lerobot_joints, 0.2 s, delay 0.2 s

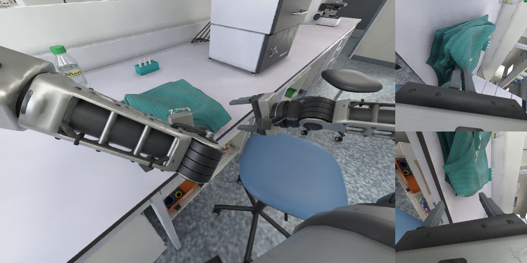R joints 94 100 -116 131 46 -17 122, 425 -316 70, 80 34 -50, 45 21 87, 82. L joints 108 -12 -115 109 44 -89 38, 422 -108 92, 86 -8 -50, 50 -2 87, 5. Torso joints 413. Base. Head -24 45. Camera 115 -33 389, 65 -29 -70, -41 -91 0
{"right_j1.pos": 94.3, "right_j2.pos": 100.4, "right_j3.pos": -115.5, "right_j4.pos": 130.6, "right_j5.pos": 45.5, "right_j6.pos": -16.7, "right_j7.pos": 122.1, "right_grip.pos": 74, "left_j1.pos": 107.6, "left_j2.pos": -12.3, "left_j3.pos": -114.7, "left_j4.pos": 108.6, "left_j5.pos": 44.0, "left_j6.pos": -88.9, "left_j7.pos": 38.1, "left_grip.pos": 5, "t1.pos": 413.2, "forward.pos": 0.0, "left.pos": 0.0, "turn_left.pos": 0.0, "pan.pos": -24.0, "tilt.pos": 44.7}

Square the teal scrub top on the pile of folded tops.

{"right_j1.pos": 99.8, "right_j2.pos": 96.5, "right_j3.pos": -122.7, "right_j4.pos": 130.9, "right_j5.pos": 30.8, "right_j6.pos": -19.6, "right_j7.pos": 137.3, "right_grip.pos": 65, "left_j1.pos": 107.6, "left_j2.pos": -12.5, "left_j3.pos": -114.6, "left_j4.pos": 108.2, "left_j5.pos": 44.2, "left_j6.pos": -89.2, "left_j7.pos": 38.1, "left_grip.pos": 18, "t1.pos": 413.2, "forward.pos": 0.0, "left.pos": 0.0, "turn_left.pos": 0.0, "pan.pos": -24.0, "tilt.pos": 44.7}
